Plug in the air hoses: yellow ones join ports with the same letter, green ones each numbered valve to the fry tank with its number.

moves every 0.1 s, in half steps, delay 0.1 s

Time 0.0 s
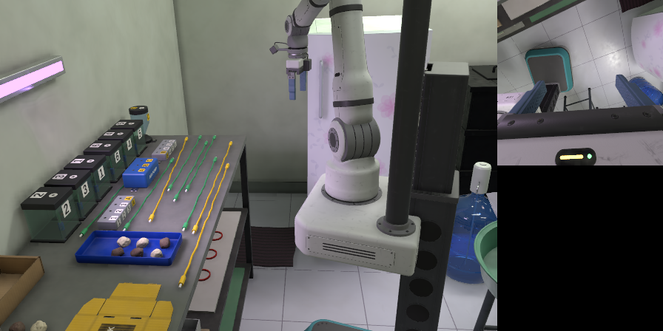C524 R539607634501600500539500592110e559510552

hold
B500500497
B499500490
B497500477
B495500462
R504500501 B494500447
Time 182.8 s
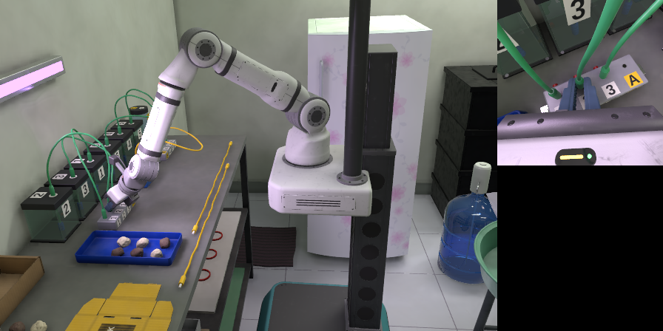C524 R383669558436570532545500589019e466548559

hold
R503498497
R513484494
R526468488499500498500
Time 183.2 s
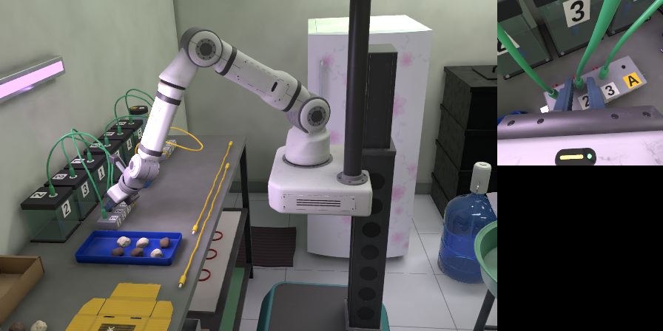C524 R384668558436570532545500589021e467547559

R537456490495498489500
R545456498490496478500
R545466512485494469500
R546478522482492466500
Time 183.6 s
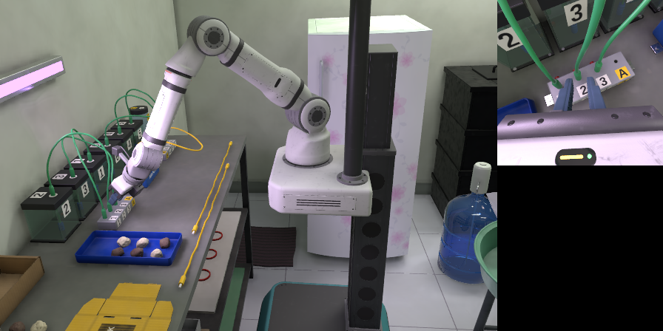C524 R391660557443577528543499590021e475537563

R548490530483488463500
R556494536486484465500
R564500542486480466500
R571502551487476468500
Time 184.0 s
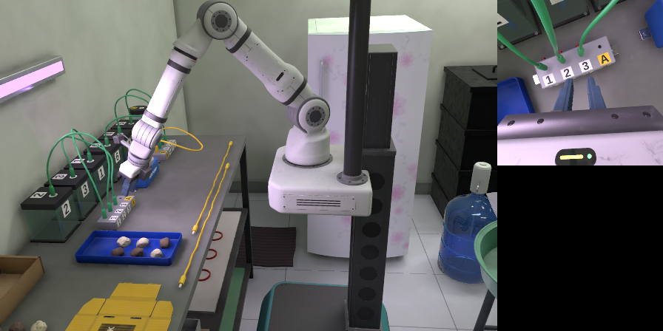C524 R401658564462591515535500594021e479530573

R577506557489472470500
R580508562494470471500
R583510566496468470500
R582510568496466472500
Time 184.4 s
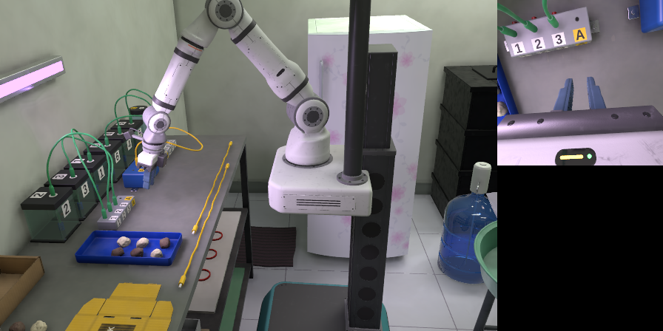C524 R417659576479598504517500598021e483526583

R578508571497466474500
R577508574499466473500
R574508577503466474500
R571508580503466474500
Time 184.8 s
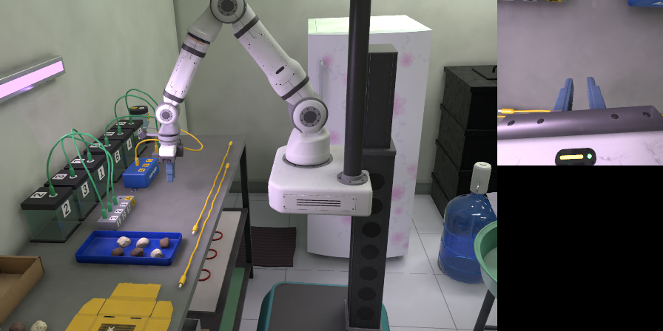C524 R432661590497600499494501600021e485524591

R567506583506464476500
R564506586506464477500
R563506588508464477500
R561506589510466476500
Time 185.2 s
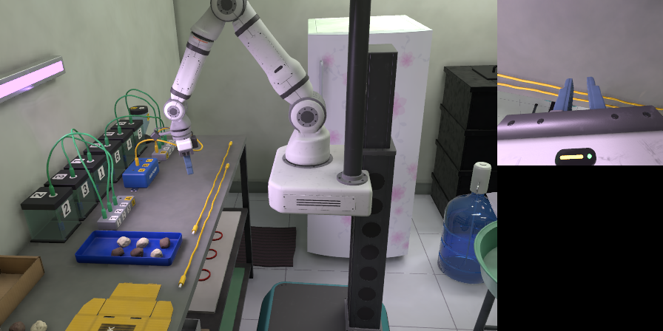C524 R444662605511599503473500596021e486524597

R555508592510464478500
R552508593511464480500
R550508596513464482500
R547508599515464481500
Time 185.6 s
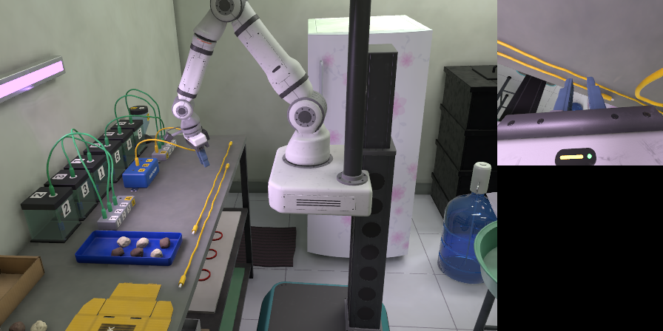C524 R455663623524596513451501587021e485525605

R541508601516464483500
R538510604516464483500
R534510605517462485500
R530508606517462487500
